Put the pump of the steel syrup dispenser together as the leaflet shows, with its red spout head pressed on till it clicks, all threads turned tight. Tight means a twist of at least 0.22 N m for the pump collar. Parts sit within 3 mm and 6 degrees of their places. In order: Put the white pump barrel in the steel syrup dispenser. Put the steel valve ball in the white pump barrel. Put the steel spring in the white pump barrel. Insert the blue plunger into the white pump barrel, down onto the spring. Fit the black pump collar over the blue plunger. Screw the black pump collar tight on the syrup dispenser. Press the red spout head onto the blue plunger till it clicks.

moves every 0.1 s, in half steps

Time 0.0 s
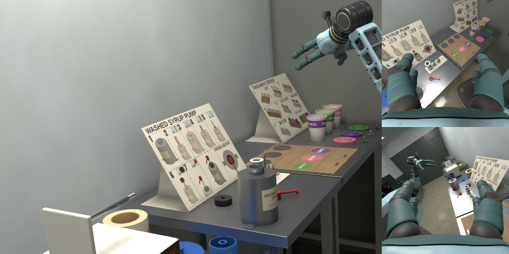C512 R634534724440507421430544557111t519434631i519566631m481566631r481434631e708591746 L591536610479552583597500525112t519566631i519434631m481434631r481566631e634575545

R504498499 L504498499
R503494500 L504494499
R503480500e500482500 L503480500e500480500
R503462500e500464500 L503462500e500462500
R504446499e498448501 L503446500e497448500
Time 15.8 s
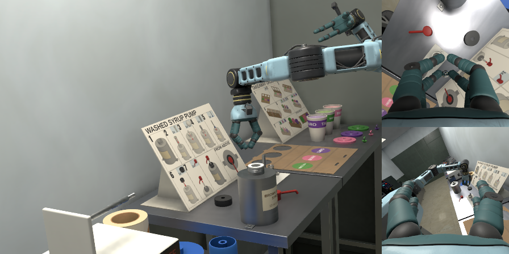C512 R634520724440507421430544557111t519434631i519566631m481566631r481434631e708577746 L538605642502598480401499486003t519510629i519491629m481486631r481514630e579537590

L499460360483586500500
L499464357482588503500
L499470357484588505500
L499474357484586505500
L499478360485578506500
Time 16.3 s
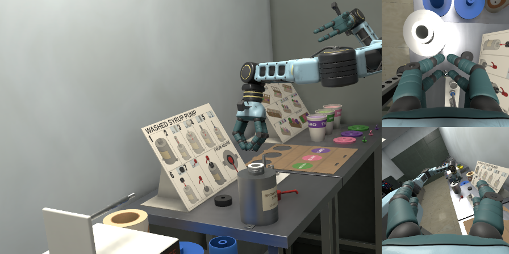C512 R634520724440507421430544557111t519434631i519566631m481566631r481434631e708577746 L537597607481595474418499557003t519510629i519491629m481486630r481514630e593538564

L500484364488566507500e600530412
L499494384492544506500e583526437
L501506413
L501516450
L502524479
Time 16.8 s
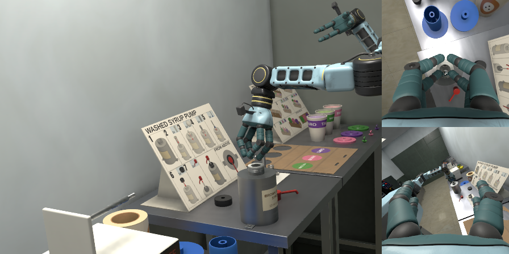C512 R634520724440507421430544557111t519434631i519566631m481566631r481434631e708576746 L536597586472593476435500576003t519510629i519491629m481486630r481514630e610543550

L501518494
hold
L504500499
hold
hold
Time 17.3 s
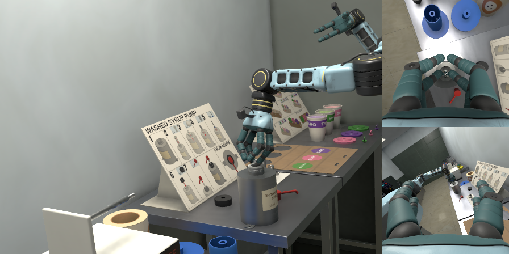C512 R634520724440507421430544557111t519434631i519566631m481566631r481434631e708576746 L536599586472593476435500576003t519510629i519491629m481486630r481514630e610543550

hold
L501488502
L504478505t500505501i500494501m500499499r500500499
L509472523t500515502i500485503m500489501r500510501
L516472545t500520502i500479502m500483501r500517501
L524480577t500517501i500482502m500484501r500516501
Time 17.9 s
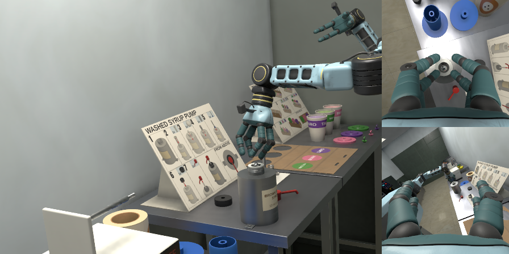C512 R634520724440507421430544557111t519434631i519566631m481566631r481434631e708576746 L537595589471593476435500576027t519523631i519480631m481478631r481521631e609542550

L529492600500498500500i500488500
L535504616500494500500
L536512620500490500500
L537518619500488500500i500499500
L536522617500486500500
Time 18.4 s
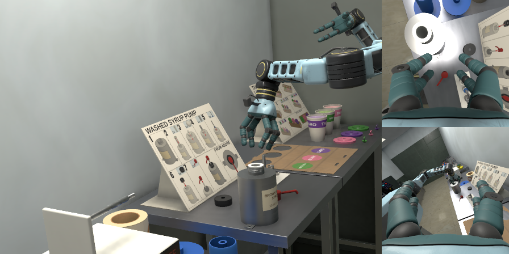C512 R634520724440507421430544557111t519434631i519566631m481566631r481434631e708576746 L544596614473592473431500572048t519532631i519468631m481468631r481532631e595539561

L535526616500486500500
L535530616501488502500
L535536616501488502500
Re498500501 L535540613500488500500e450496611
L536546610500488500500e458500615
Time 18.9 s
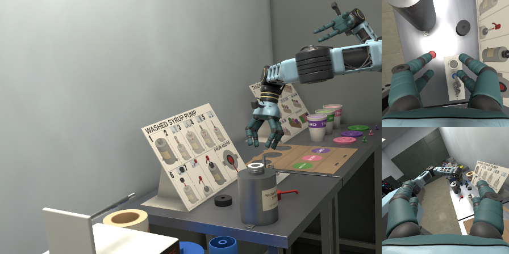C512 R634520724440507421430544557111t519434631i519566631m481566631r481434631e708576746 L551604640475592470424500564048t519532631i519468631m481468631r481532631e581537584

L533552607501488502500e469506617
L532562601503488500500
L527572592503488500500
L522576571
L517576550
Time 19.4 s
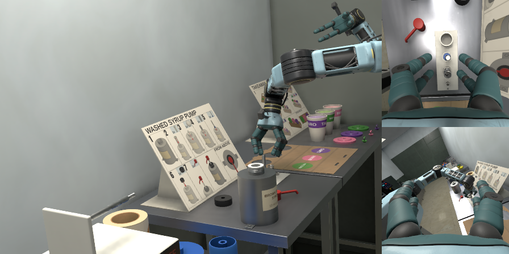C512 R634520724440507421430544557111t519434631i519566631m481566631r481434631e708577746 L557619662478592467418500557048t519532631i519468631m481468631r481532631e576542608

L509562526
L504544509
L503524500
L500510497
L500502497500500500500
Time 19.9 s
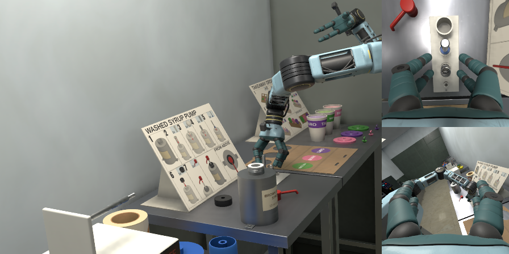C512 R634520724440507421430544557111t519434631i519566631m481566631r481434631e708577746 L559628666478592468418500557048t519532631i519468631m481468631r481532631e577546614

hold
L502498499
Lt500494500i500506500m500506500r500494500
L500504497t500488500i500512500m500512500r500488500
L500512497t500487500i500512500m500512500r500488500
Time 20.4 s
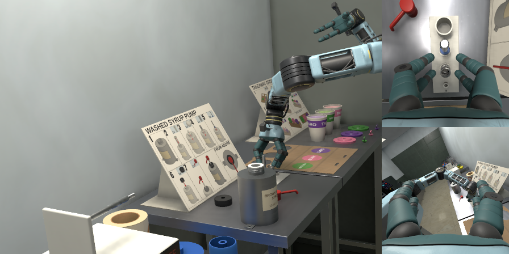C512 R634520724440507421430544557111t519434631i519566631m481566631r481434631e708577746 L558629666478592468418500557034t519524632i519474631m481475632r481525631e577546614

L500512497t500494500
Lt500495498i500507498m500507498r500493498
Lt500497500i500505500m500504500r500496500
Lt500496499i500504499m500505499r500496499
Lt500495499i500506498m500508498r500492498
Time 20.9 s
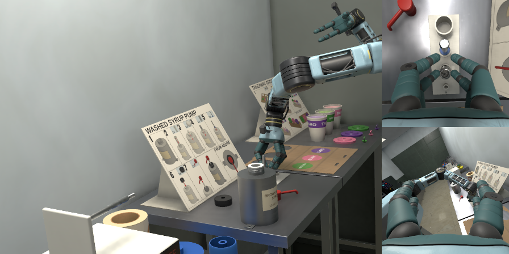C512 R634520724440507421430544557111t519434631i519566631m481566631r481434631e708577746 L558630666478592468418500557018t519517631i519483631m481482631r481519631e577547614

L502496499m500508497
L502484499t500496499i500506498m500509497r500491497
L502468499
L502438499t500503501i500496502m500501500r500498500
L502412499
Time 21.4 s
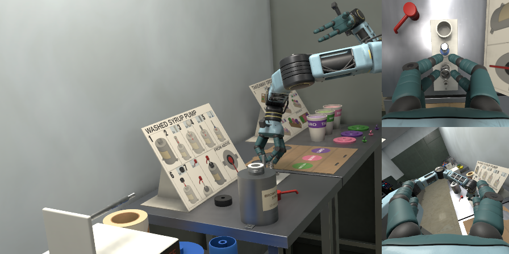C512 R634520724440507421430544557111t519434631i519566631m481566631r481434631e708577746 L558623666478592468418500557011t519514630i519487629m481482631r481518631e577545612

L502388499500504500500
L502374499500510500500t500502501m500502500r500497500
L501370494500518500500r500496500
L499374486498526501500m500503500e502452466
L492390459497530500500r500496499e506460444
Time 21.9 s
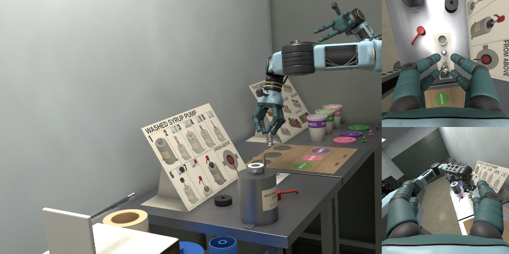C512 R634520724440507421430544557111t519434631i519566631m481566631r481434631e708577746 L558596664473592472426499567017t519517631i519484631m481481632r481518632e576535605

L484410430497532500500m500504499e513472419
L475438402499530498500m500505499e523490392
L469460384500528500500r500496498
L465476374498526501500m500505498
L466484372497526500500m500505498r500495498
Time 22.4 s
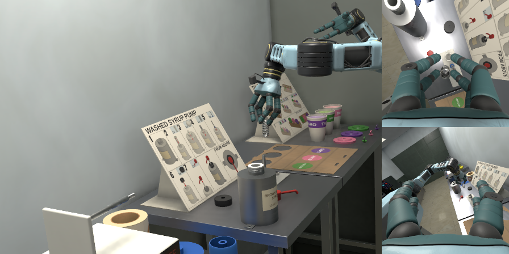C512 R634520724440507421430544557111t519434631i519566631m481566631r481434631e708577746 L551584641468592479443499582017t519517631i519484631m481482632r481518631e582533581

L466488372497526500500m500506498
L466490372498526501500
L466490372498526501500r500494498
L467490370498526501500m500506498
L467490370498524501500e582536435
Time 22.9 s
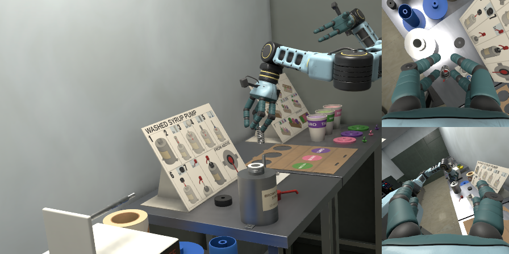C512 R634520724440507421430544557111t519434631i519566631m481566631r481434631e708577746 L542582612464592486461499592017t519517631i519484631m481482632r481518631e600540557

L467492373498524501500m500507498r500494498e579534445
L468496382498524501500r500493498e568530460
L472502394498522501500e558522470
L482514424498520501500e543518481
L491528454498516501500e529508486
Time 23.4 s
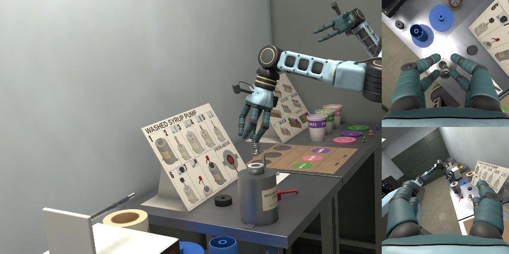C512 R634520724440507421430544557111t519434631i519566631m481566631r481434631e708576746 L536583589462592492477499597017t519517631i519484631m481482631r481518631e615547547

L499534481498512501500m500508498e517504493
L501532494m500508497r500492497e508502497
L503520500
hold
Lm500508497
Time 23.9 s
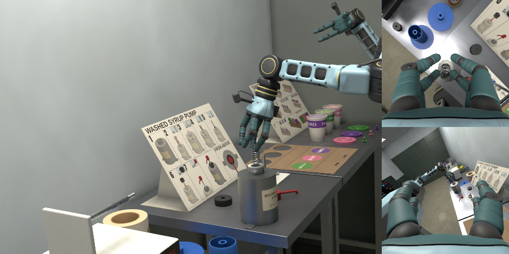C512 R634520724440507421430544557111t519434631i519566631m481566631r481434631e708576746 L535589588461592493481500598017t519517631i519484631m481482631r481518631e618547546

hold
Lr500491497
Lm500509497
L500502500
L497506500
L496512501
L497514500
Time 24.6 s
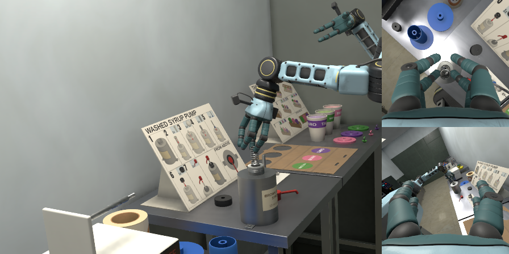C512 R634520724440507421430544557111t519434631i519566631m481566631r481434631e708576746 L534590588461592493481500598017t519517631i519484631m481483631r481518631e617547547

L502518499r500490497
L506522501
L508528501m500510497
L511534502
L510532500
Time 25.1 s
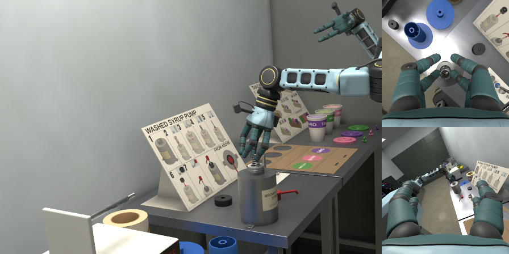C512 R634520724440507421430544557111t519434631i519566631m481566631r481434631e708576746 L535597588461592493481500598017t519517631i519484631m481483631r481518631e618547546

L506524501r500489497
hold
L503504500
Lm500511497
hold
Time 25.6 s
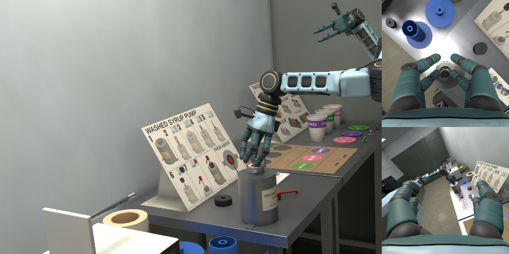C512 R634520724440507421430544557111t519434631i519566631m481566631r481434631e708576746 L535600588461592493481500598017t519517631i519484631m481482631r481517631e618547546

hold
hold
L503488500t500509500i500490501m500501498r500499498e497504502
L504476502m500499498r500501498e498506501
L506458515i500492500m500498497r500502498e492502503
L511448532500502500500m500497498r500503498e483498507
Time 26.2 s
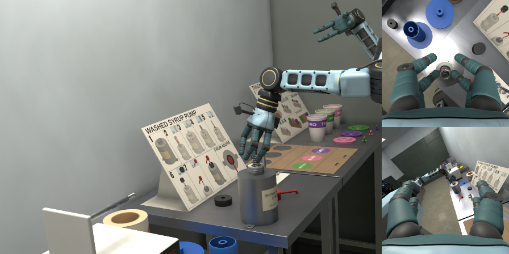C512 R634520724440507421430544557111t519434631i519566631m481566631r481434631e708577746 L535597588461592493481500598032t519524631i519476631m481481631r481519630e618547546

L515444561500504500500m500496499r500504499e469490512
L519450587500506500500i500499500m500495501r500505501e454488521
L525460608500508500500m500495502r500505502
L526472617500510500500
L527482619500512500500
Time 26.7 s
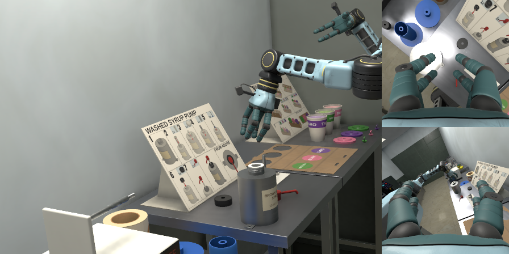C512 R634520724440507421430544557111t519434631i519566631m481566631r481434631e708577746 L539586608461592494486500599036t519526631i519474631m481475631r481525631e608544551

L528488620500512500500
L528494620500510500500r500501500
L528500620502510499500
L528506620502510499500
L528510620502512499500
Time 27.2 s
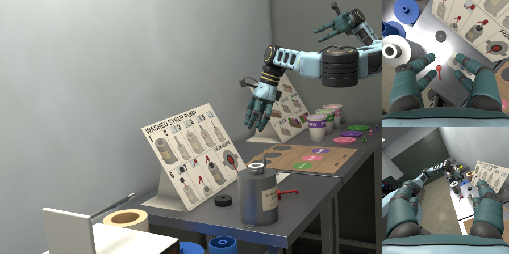C512 R634520724440507421430544557111t519434631i519566631m481566631r481434631e708577746 L545585635461592497494501600036t519526631i519474631m481474631r481526631e592538565

L528518616503512500500e444472586
L525526608503510500500
L519540580501508502500
L513556552500508500500
L508578524502510499500
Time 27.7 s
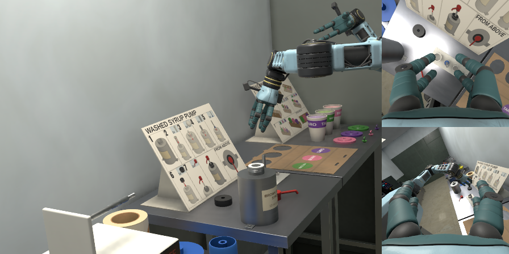C512 R634520724440507421430544557111t519434631i519566631m481566631r481434631e709576746 L550593657461592500501501600036t519526631i519474631m481474631r481526631e582534582

L503596508503510500500
L502602499503508500500
L502594496501508502500
L503570498e494512512
L502546496e495504511
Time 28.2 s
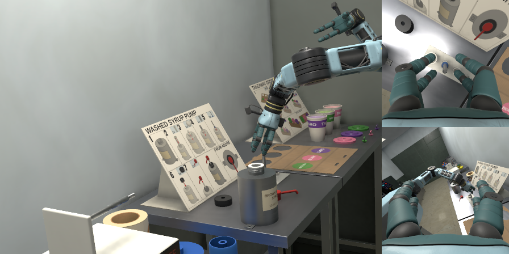C512 R634520724440507421430544557111t519434631i519566631m481566631r481434631e709576746 L550614658461592503507500600036t519526631i519474631m481474631r481526631e581539585

L502522499500502500500
hold
hold
hold
L500508497t500494500i500506500m500506500r500494500
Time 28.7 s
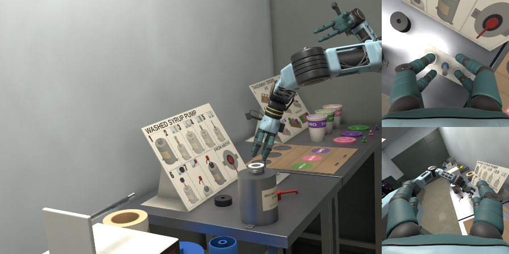C512 R634520724440507421430544557111t519434631i519566631m481566631r481434631e708577746 L550617658461592503508500600036t519526631i519474631m481474631r481526631e580539586

L498516497t500488500i500512500m500512500r500488500
Lt500488500i500512500m500512500r500488500
L500506497t500494500r500491500
Lt500496498i500506498m500506498r500494498
Lt500496500i500504500m500504500r500496500
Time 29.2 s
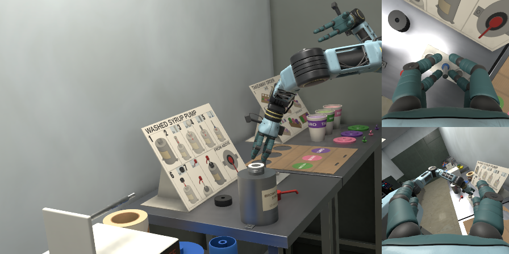C512 R634520724440507421430544557111t519434631i519566631m481566631r481434631e708577746 L549619658461592503508500600010t519513630i519487630m481487631r481513631e580539586

Lt500497499i500504499m500504499r500496499
Lt500497499i500505498m500506498r500494498
L503490500t500496499i500505498m500507498r500493498
L503480500
L502466499m500506498
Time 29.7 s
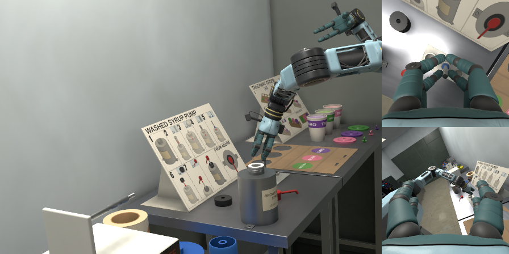C512 R634520724440507421430544557111t519434631i519566631m481566631r481434631e708577746 L549617658461592503508500600000t519508630i519493629m481488631r481512631e580539585

L500454497
L501434492t500503501i500497502m500501500r500498500
L499416481m500502500
L496406461500498500500i500497502r500497500
L491402440
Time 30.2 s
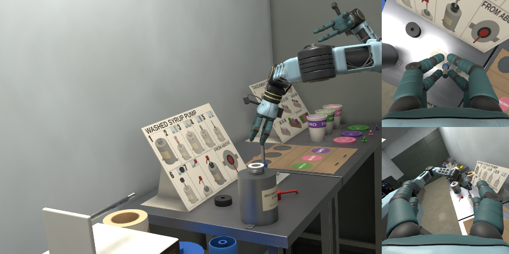C512 R634520724440507421430544557111t519434631i519566631m481566631r481434631e708577746 L549601654461592503508500600004t519510631i519490631m481487632r481513632e583537579

L488408422500498500500m500504500r500496499
L483418409500496500500m500504499
L481430400r500496498
L479438394498496501500m500505498r500495498
L480448388497496500500
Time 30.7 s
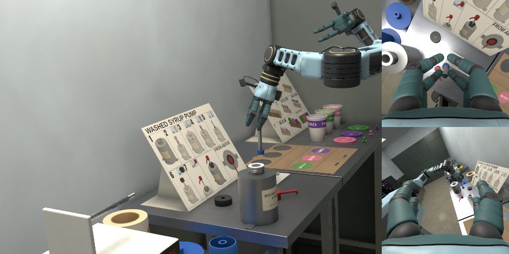C512 R634520724440507421430544557111t519434631i519566631m481566631r481434631e708577746 L545585635461592503506499600005t519511631i519490631m481488632r481512632e595539562

L479454384m500505498r500495498
L480462381497496500500e560534454
L479468379498496501500m500506497r500494497e559534459
L477476380
L477482380498496501500r500493497
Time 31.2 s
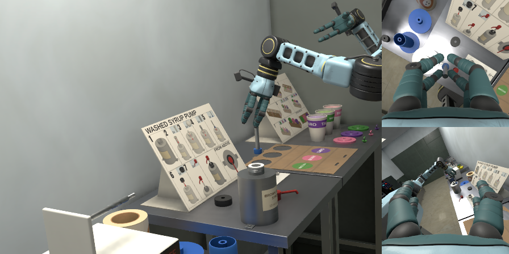C512 R634520724440507421430544557111t519434631i519566631m481566631r481434631e708577746 L539576606461592502504499600005t519511631i519490631m481488631r481512631e609545551

L481488390m500506497
L485496405m500507497e537514483
L490506433e526516491
L495512459r500492497e515512497
L500510483e504502499
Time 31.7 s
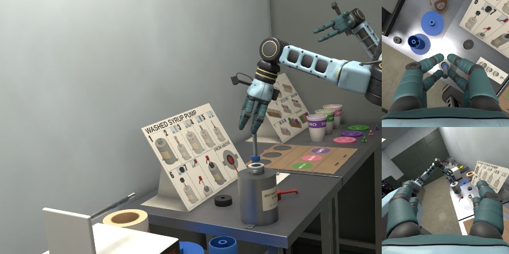C512 R634520724440507421430544557111t519434631i519566631m481566631r481434631e708576746 L535577589461592501503500600005t519511631i519490631m481488631r481512631e617549547

Lm500508497
L503498500500500500500
Lr500491497
L503498500m500509497
hold
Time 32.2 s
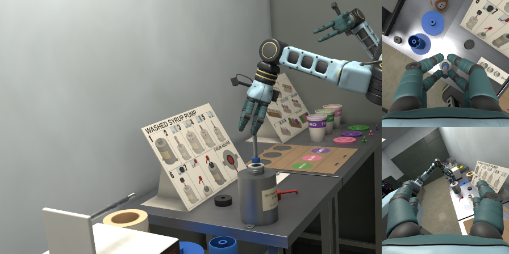C512 R634520724440507421430544557111t519434631i519566631m481566631r481434631e708577746 L535577589461592501503500600005t519511631i519490631m481488631r481512631e618549547

Lr500491497
hold
Lm500510497r500490497
L503504500
L503508500
L503512500r500490496
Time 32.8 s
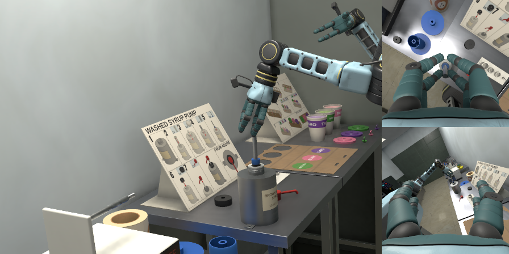C512 R634520724440507421430544557111t519434631i519566631m481566631r481434631e708577746 L535579589461592501503500600005t519511631i519490631m481488632r481512632e618549547

L503514500m500511496
L503514500
L501512502r500489495
L501508502
Lm500511495
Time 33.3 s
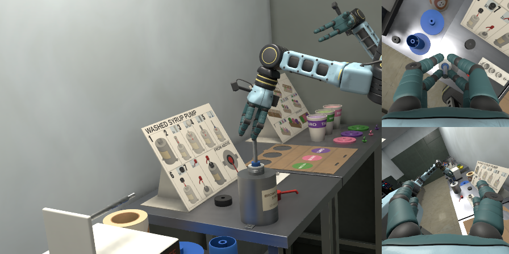C512 R634520724440507421430544557111t519434631i519566631m481566631r481434631e708577746 L535581589461592501503500600005t519511631i519490631m481488632r481511631e618549546

hold
Lm500512495r500489495
hold
L502502499t500506500i500493500m500505496r500496496
L502496499t500509500i500491500m500502496r500499496
L502488499m500500496r500500497
L503474500t500504500m500499498r500501498
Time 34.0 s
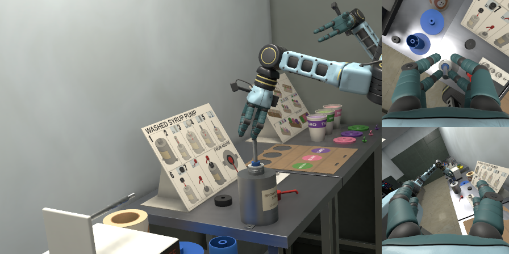C512 R634520724440507421430544557111t519434631i519566631m481566631r481434631e708577746 L535581589461592501503500600019t519518631i519483631m481488629r481513629e618549547

L506462501m500499499r500501499
L506462501m500498500r500503500
L504472499m500495502r500505502
L502484499m500495503r500505503
hold
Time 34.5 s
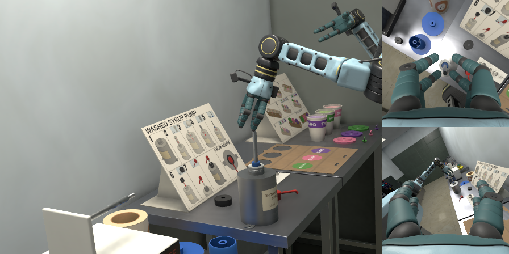C512 R634520724440507421430544557111t519434631i519566631m481566631r481434631e708577746 L535575589461592501503500600022t519519631i519481631m481484629r481516629e617548547

Lm500497501
hold
Lm500499500
Lt500496500i500505500m500504500r500495500
L506498501
L508498501t500496500i500505500m500504500r500495500
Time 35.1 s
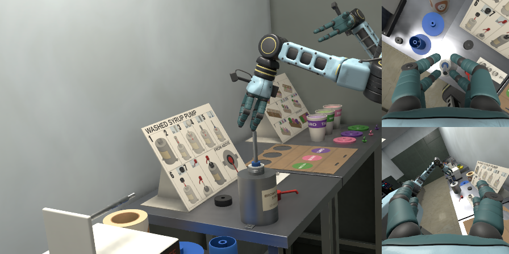C512 R634520724440507421430544557111t519434631i519566631m481566631r481434631e708577746 L535574589461592501503500600017t519516631i519484631m481483631r481516631e617548547

Lt500496500i500505500m500504500r500495500
Lt500496500i500505500m500504500r500495500
Lt500496500i500505500m500504500r500495500
Lt500496500i500505500m500504500r500495500
L503506500t500496500i500505500m500504500r500495500e500510503
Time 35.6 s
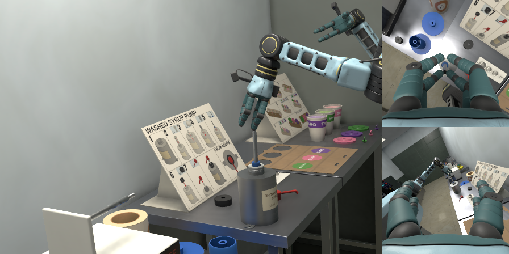C512 R634520724440507421430544557111t519434631i519566631m481566631r481434631e708577746 L536574589461592501503500600003t519510631i519491631m481489631r481509631e617548547

L503512500t500496500i500505500m500504500r500495500e503510500
L502520499t500496500i500504500m500504500
L502526499t500496500m500504500
L502534499t500498499i500505498m500504498r500496498
L499542498t500497498i500506497m500505498r500495498
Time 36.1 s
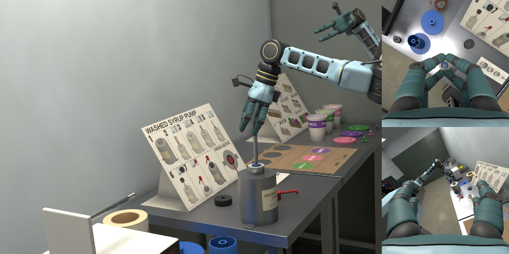C512 R635520724440507421430544557111t519434631i519566631m481566631r481434631e708576746 L536578589461592501503500600000t519507631i519494632m481492631r481506631e618549547

L496546498t500497498i500507497m500506498r500494498
L498546497
L500544497
L500540497r500494498
L500528497
